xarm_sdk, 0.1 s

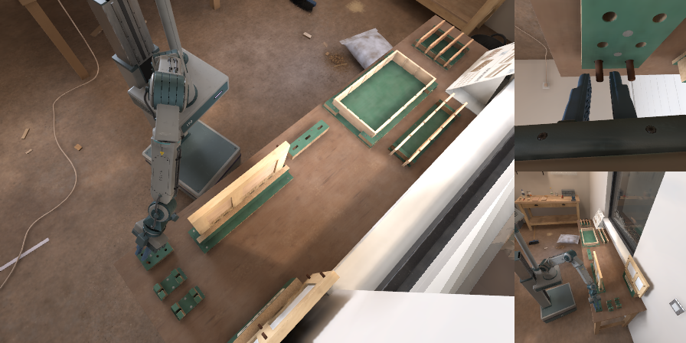R 415 -580 46, -2 -71 -71, 100 -4 0, 19. Base. Camera 755 -457 1041, -19 34 -92, 81 59 5
arm.set_servo_cartesian([414.6, -579.7, 45.8, 179.8, 44.9, 87.8])
arm.set_gripper_position(150)
base.move(0.0, 0.0, 0.0)

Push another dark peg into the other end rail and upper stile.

arm.set_servo_cartesian([414.7, -579.8, 41.7, 179.8, 44.9, 87.7])
